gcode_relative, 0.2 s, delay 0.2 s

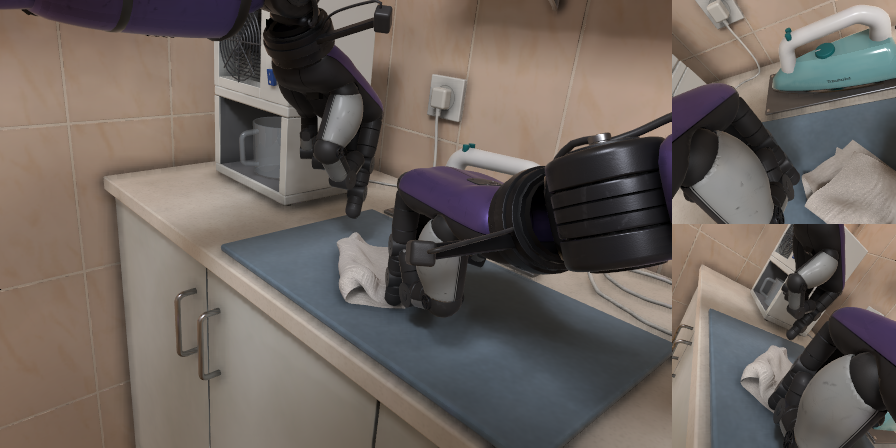R 793 -308 875, 36 20 -91, 87 27 41, 0, tips 37 77 141, 30 83 218, 11 76 130, -17 70 116, -39 68 105. L 970 -232 922, -14 -9 -99, -93 35 10, 0, tips 36 -77 140, 30 -84 218, 11 -76 130, -18 -70 116, -39 -68 105. Camera 169 -256 1204, 93 5 -37, 8 -99 7

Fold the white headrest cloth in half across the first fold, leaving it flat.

T1 G91 G1 X-1.4 Y-2.6 Z17.1 A0.8 B0.0 C0.0 S0.0
T2 G91 G1 X0.0 Y0.0 Z0.0 A0.0 B0.0 C0.0 S0.3
